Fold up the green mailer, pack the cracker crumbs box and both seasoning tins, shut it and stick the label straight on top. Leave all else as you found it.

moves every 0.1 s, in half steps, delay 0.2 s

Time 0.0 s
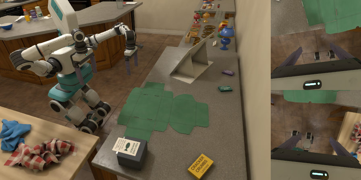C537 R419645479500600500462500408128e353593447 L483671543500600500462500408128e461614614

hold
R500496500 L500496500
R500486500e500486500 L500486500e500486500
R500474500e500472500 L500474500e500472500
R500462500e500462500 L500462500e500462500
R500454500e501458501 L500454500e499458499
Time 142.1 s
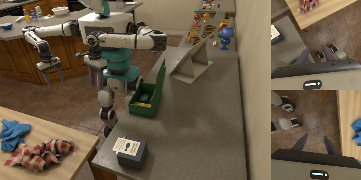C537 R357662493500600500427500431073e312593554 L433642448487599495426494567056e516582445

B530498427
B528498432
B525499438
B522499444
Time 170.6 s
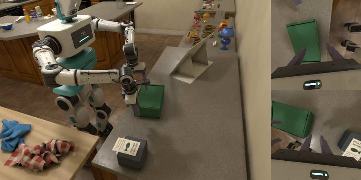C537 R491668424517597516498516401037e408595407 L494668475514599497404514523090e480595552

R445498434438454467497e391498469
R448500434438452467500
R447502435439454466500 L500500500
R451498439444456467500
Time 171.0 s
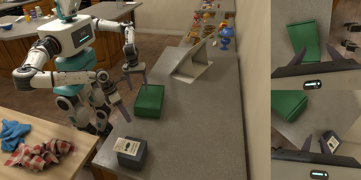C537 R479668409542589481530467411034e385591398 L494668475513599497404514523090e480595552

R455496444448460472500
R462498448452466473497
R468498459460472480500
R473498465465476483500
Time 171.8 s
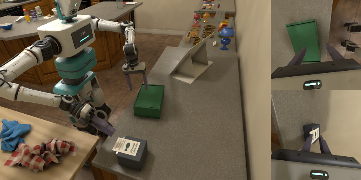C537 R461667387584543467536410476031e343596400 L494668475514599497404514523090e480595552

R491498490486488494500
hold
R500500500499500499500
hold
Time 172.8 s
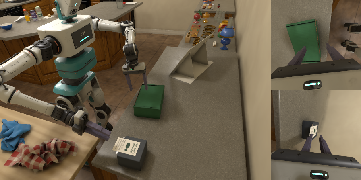C537 R459667384589534470533406490031e341595401 L494668475514599497404514523090e480595552

hold
hold
R500504500
R506526497
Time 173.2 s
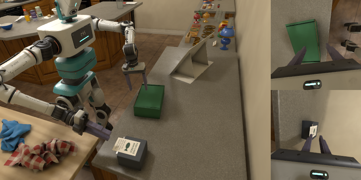C537 R459667384589534470533406490031e341595401 L494668475514599497404514523090e480595552

R513546494
R530544489
R543532485
R537516488
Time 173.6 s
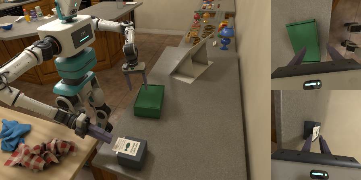C537 R461674383589534470532406490031e346597399 L494668475514599497404514523090e480595552

R523508493
R510502496
hold
hold
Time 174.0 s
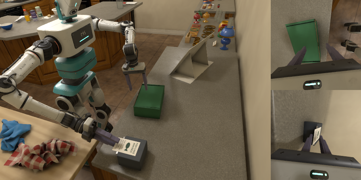C537 R468677381589534470532406490031e355600397 L494668475514599497404514523090e480595552

R500500500500500500469
hold
hold
hold
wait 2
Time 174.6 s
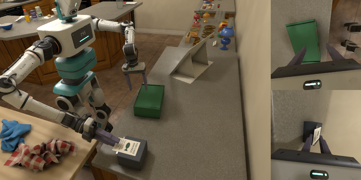C537 R468677381589534470533406490020e356600397 L494668475514599497404514523090e480595552

hold
hold
R497458500 L529488517491502508474
R497414500 L556476535482502513460
R497410503 L567470547477500516460
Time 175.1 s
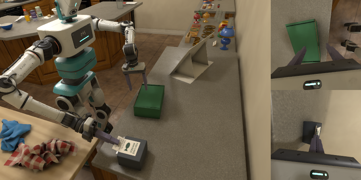C537 R468676381589534470532406490000e353599398 L494668475513599496404513523090e481595555

R504430510 L566470546477502516460e524502583
R519456545 L569472540478502517460
R537472585500498500500 L566474540479502516460
R543480604500496500500 L549482534484502512463
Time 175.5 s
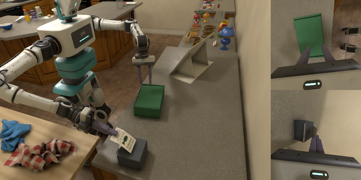C537 R468660381589534470533406489000e345596400 L507662484502598481403507523050e486596569

R544480606 L533488521488500508500
R543484604500498500500 L515492508
R544486606500496500500e584508489
R544488606
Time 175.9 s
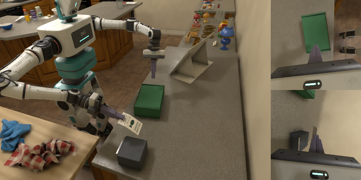C537 R477654402590534472533406490000e353597398 L518657491492595469403500523000e487598578

R544492606500496500500
R543502607500496500500
R543506607501496499500e619522524
R546510607501496499500e619522533
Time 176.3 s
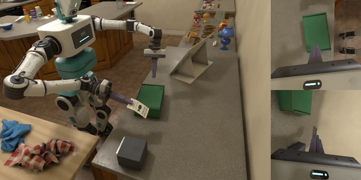C537 R487652426590535474533406491000e374600396 L519657491492595468403500523000e488598578

R544514606e617528546
R544516606500498500500
R542516603500496500500
R531512579
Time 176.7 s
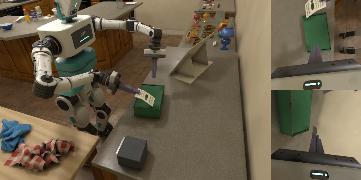C537 R496654449591534476533406491000e400605404 L519657491493595469403500523000e488598578

R520508552
R510502526500498500500
hold
hold
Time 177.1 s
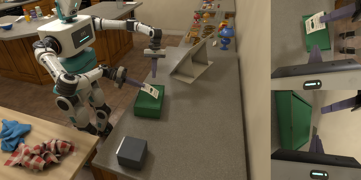C537 R503656467591534478533406492000e416612415 L519657491493595469403500523000e488598578

hold
R500520500e503502503 L493504474
R500538500 L484508450
R497538500 L479510438
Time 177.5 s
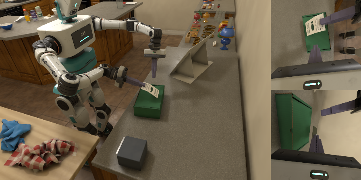C537 R504657468592534478533406492000e417612415 L519657491493595468403500523000e487598576

R496528501 L480508440
R494522503 L479506441
R491522502 L479508441e483494445
R490524501 L480510440
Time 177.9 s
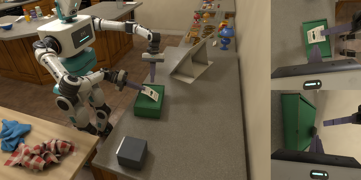C537 R503664468592534478533406492000e416615416 L515659479492595469403500523000e485599567

R493522501 L483514443
R496520501 L487530458
R496518501 L491546475
R497516500 L498550489
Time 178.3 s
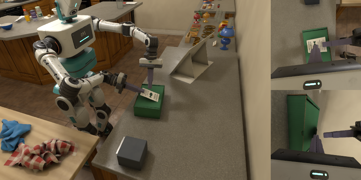C537 R501669468592534478533406492000e416619417 L510662465492595469403500523000e479599551

R497512500 L500546497
R499506501 L500538500
L500530500
R500496500 L500524500
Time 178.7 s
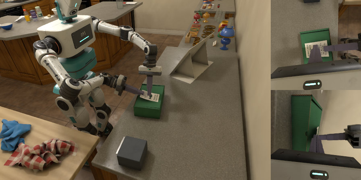C537 R501672468592534478533406492000e415620418 L509671463492595469403500523000e478604549

R501488499500500500514 L501522501
L501520501
R503484500499500496500
hold
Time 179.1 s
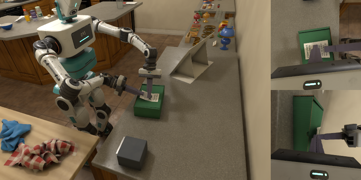C537 R501673468591536479535407492000e415620418 L509675463492594468403500523000e477606549

R496502501e503496500 L501508499
R473502506e497502500 L501496499
R448494512e489506494 L501484499500500500521
R447472510e488498489 L500476497
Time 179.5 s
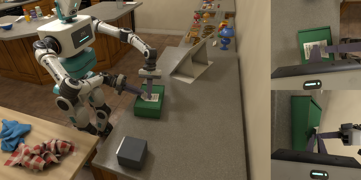C537 R500671469591534479534406492014e416619418 L509676463493595469403500523000e477606549

R464452508e495486488 L499480499500500500535
R484464503 L500498500
L500516500
L500526500
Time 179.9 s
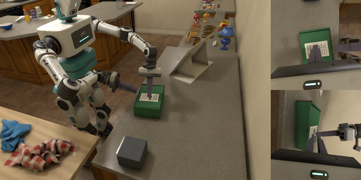C537 R490666471591534479534406492014e414619416 L509673463493595469403500523010e477604549

L500526500
L503514500498500491500
L501510501496500487500e518500532
L500498500
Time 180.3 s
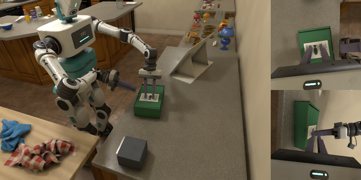C537 R490664471591534478533406492014e414618415 L509676463493595469403500523035e477606548

L500486500500500500534
R500500500 L500480500501500504500
L501486501501500504540
L500504500501500504540
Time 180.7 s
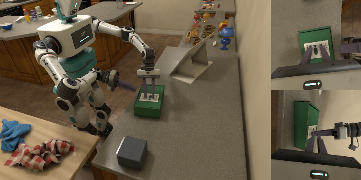C537 R490664471591534478534406492014e414618415 L509675462498594467403505523035e479605553

L500518500501500504540
L500522500500500503523
L500518500
R500500500 L501514501500500494500
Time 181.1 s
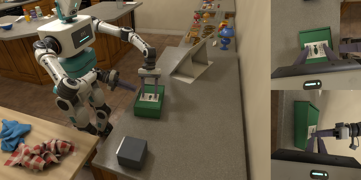C537 R490664471591534478533406492014e414618415 L509675463494595468403502523075e478605550

L501512501499500490500
L499512501499500493500
hold
hold
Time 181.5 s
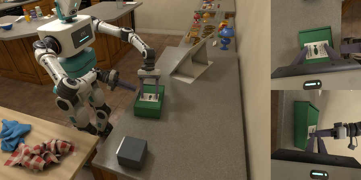C537 R490664471591534478533406492014e414618415 L509676462498594467403506523077e479606552

hold
hold
R496478469505500517515 L497474511
R489456440508500536531 L492436526e525462542
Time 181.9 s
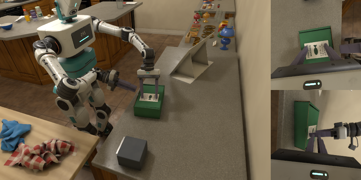C537 R490664471591534478533406492014e414618415 L509676463498594466403506523077e479606553

R484444434511500542500 L486422553
R483446437511500542540 L476442581
R485448436509500543540 L473454592
R483452440509500540520 L471458593
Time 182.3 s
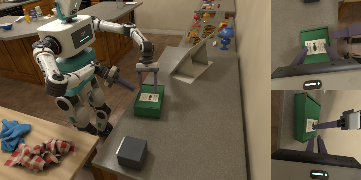C537 R488656461582553480552415488018e405604406 L507665469499594467403507523077e484600562

R488470465506500524500 L471458593
R495492491502500509500 L473462586e503476587
Re500492500 L483476553
L495492518
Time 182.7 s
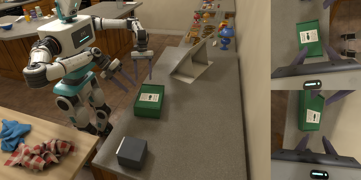C537 R485646449566574485572433484059e394590400 L501656489500594466403508522077e488596586

hold
hold
hold
hold
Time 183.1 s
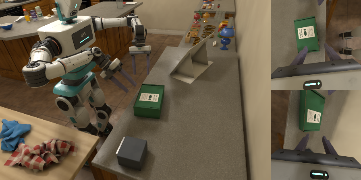C537 R485646449565574485572433483059e395589401 L499653496499594467403507522077e488594592

hold
R499502499
hold
hold
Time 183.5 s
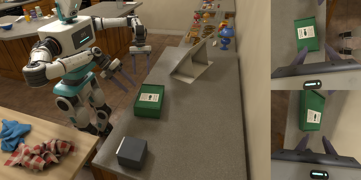C537 R485647449565574485572433483059e395589401 L499653496499594467403507523077e488594592

hold
hold
hold
hold
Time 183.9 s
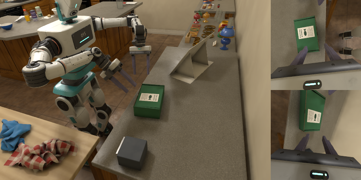C537 R485647449565574485572433483059e394589400 L499653496499594467403507523077e488594592

done
